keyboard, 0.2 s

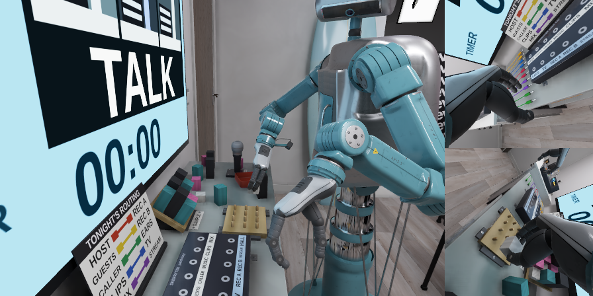R 102 381 896, -32 94 7, -21 0 -98, 30, tips 15 23 124, 22 68 126, 4 68 125. L 134 317 432, 10 94 -33, 96 0 28, 58, tips 15 -10 124, 21 -83 125, 4 -84 125. Base. Camera 482, 0 27 96, 100 1 0

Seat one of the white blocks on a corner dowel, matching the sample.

R> d6 f20 s16 q4 x15 thumb 1 5 -2 index 0 -3 -1
